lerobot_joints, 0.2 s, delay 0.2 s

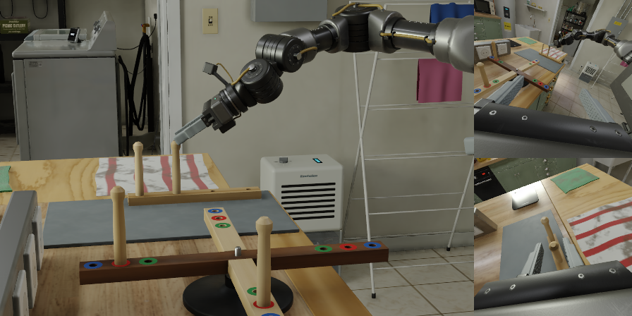R joints 105 71 -115 98 -34 -33 -58, 651 -563 1063, 79 -24 -57, -30 -95 0, 39. L joints 37 56 -5 135 -58 20 -88, 422 188 1199, 23 -94 -24, -97 -25 4, 110. Torso joints 769. Camera 1012 909 1389, -30 -92 -24, -95 31 0
{"right_j1.pos": 104.9, "right_j2.pos": 70.6, "right_j3.pos": -115.1, "right_j4.pos": 98.5, "right_j5.pos": -33.8, "right_j6.pos": -32.9, "right_j7.pos": -58.2, "right_grip.pos": 35, "left_j1.pos": 37.3, "left_j2.pos": 56.1, "left_j3.pos": -4.9, "left_j4.pos": 135.1, "left_j5.pos": -58.0, "left_j6.pos": 20.1, "left_j7.pos": -88.1, "left_grip.pos": 100, "t1.pos": 768.6}

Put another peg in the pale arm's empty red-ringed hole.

{"right_j1.pos": 96.7, "right_j2.pos": 66.9, "right_j3.pos": -120.9, "right_j4.pos": 92.3, "right_j5.pos": -18.8, "right_j6.pos": -32.7, "right_j7.pos": -61.2, "right_grip.pos": 31, "left_j1.pos": 37.1, "left_j2.pos": 56.1, "left_j3.pos": -4.8, "left_j4.pos": 135.1, "left_j5.pos": -58.0, "left_j6.pos": 20.1, "left_j7.pos": -88.2, "left_grip.pos": 100, "t1.pos": 769.2}
